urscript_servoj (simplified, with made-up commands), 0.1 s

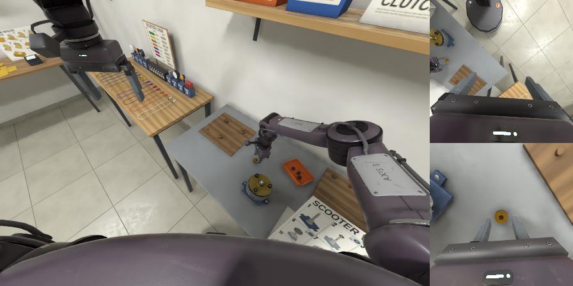R joints 78 20 -120 52 -56 10 -153, 580 -217 47, 0 -1 -100, 98 19 0, 46. L joints -17 146 35 100 -83 52 130, 450 280 530, 0 0 -100, 0 100 0, 110. Torso joints 903. Base. Camera 131 5 756, 61 3 -80, 6 -100 0
right: servoj([1.3643, 0.3516, -2.0900, 0.9044, -0.9757, 0.1796, -2.6716])
right: rq_move(147)
left: servoj([-0.3027, 2.5469, 0.6028, 1.7381, -1.4446, 0.9082, 2.2628])
left: rq_move(0)
set_torso([0.903])
set_base([0.000, 0.000, 0.0000])

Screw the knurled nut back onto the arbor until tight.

right: servoj([1.3490, 0.3407, -2.0941, 0.8830, -0.9646, 0.1823, -2.6749])
set_base([0.000, 0.000, 0.0001])
